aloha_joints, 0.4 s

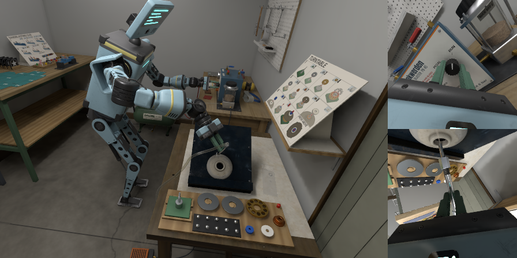R joints 127 68 -120 92 43 -57 -76, 612 -568 226, 60 -48 -64, 76 60 27, 12. L joints 38 39 -14 92 -5 -11 -15, 663 400 194, 100 -7 1, -3 -50 -87, 32. Torso joints 442. Base. Camera 472 -1318 756, 1 86 -51, 100 3 8
[0.663, 0.681, -0.238, 1.598, -0.087, -0.190, -0.254, 0.29, 2.222, 1.182, -2.092, 1.600, 0.743, -0.994, -1.328, 0.11, 0.442, 0.000, 0.000, 0.000]

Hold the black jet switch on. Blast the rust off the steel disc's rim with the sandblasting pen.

[0.662, 0.676, -0.237, 1.597, -0.085, -0.189, -0.252, 0.20, 2.191, 1.247, -2.100, 1.605, 0.703, -0.938, -1.334, 0.06, 0.442, 0.000, 0.000, 0.000]
